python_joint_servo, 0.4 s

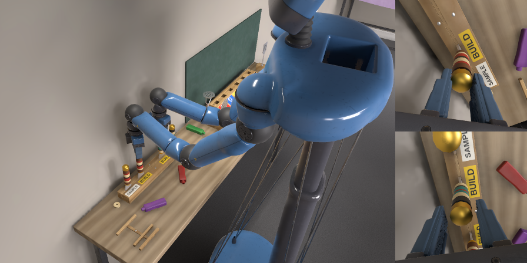R joints -12 26 83 0 -109 -67, 572 -111 181, 0 0 -100, -98 19 0, 41. L joints -18 34 71 0 -105 58, 603 47 186, 0 0 -100, -64 77 0, 28. Torso joints 782. Base. Camera -54 1046 1296, 27 -72 -64, -93 -38 3
right.servo_j([-0.211, 0.451, 1.454, -0.002, -1.908, -1.174])
right.gripper.move(0.041)
left.servo_j([-0.315, 0.589, 1.238, -0.005, -1.826, 1.006])
left.gripper.move(0.028)
torso.move(0.782)
base.move(0.000, 0.000, 0.000)

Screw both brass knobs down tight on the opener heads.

right.servo_j([-0.212, 0.452, 1.454, -0.002, -1.909, -1.173])
right.gripper.move(0.001)
left.gripper.move(0.000)
